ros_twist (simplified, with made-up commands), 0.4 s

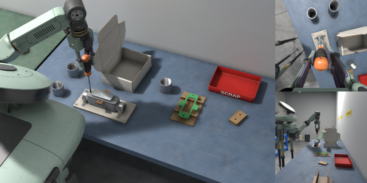R 578 59 238, 0 0 -100, 96 -29 0, 31. Base. Camera -346 -634 1249, 61 31 -72, 41 -91 -5

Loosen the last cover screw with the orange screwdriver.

twist: {linear: {x: 0.005, y: 0.002, z: 0.000}, angular: {x: -0.01, y: 0.00, z: 1.11}}
gripper: {position: 0.000}
cmd_vel: {linear: {x: 0.000, y: 0.000}, angular: {z: 0.000}}
